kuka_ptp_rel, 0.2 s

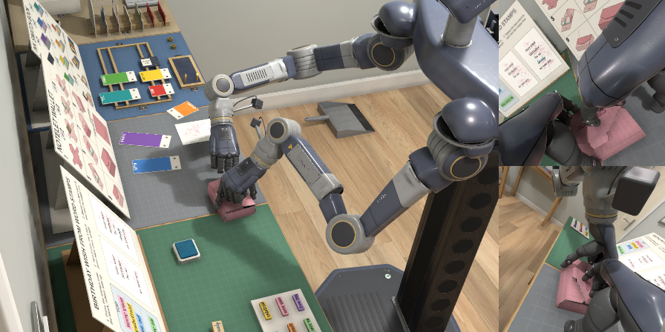R joints 44 59 -77 71 104 -73 -74, 507 -111 846, 0 24 -97, 0 97 24, 49, tips 15 3 124, 15 91 125, 6 43 75, -10 40 66, -21 39 60. L joints -3 44 -59 84 1 -97 72, 507 -32 834, 0 0 -100, -97 -24 -1, 59, tips 15 3 125, 15 -99 126, 6 -44 65, -10 -40 58, -22 -40 52. Torso joints 545. Base. Camera 744 1200 2055, -16 -73 -66, -98 17 5

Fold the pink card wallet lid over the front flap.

R: PTP_REL {A1 -0.08, A2 -0.08, A3 -0.04, A4 0.23, A5 -0.14, A6 0.16, A7 0.25}
L: GRIP(56.9)
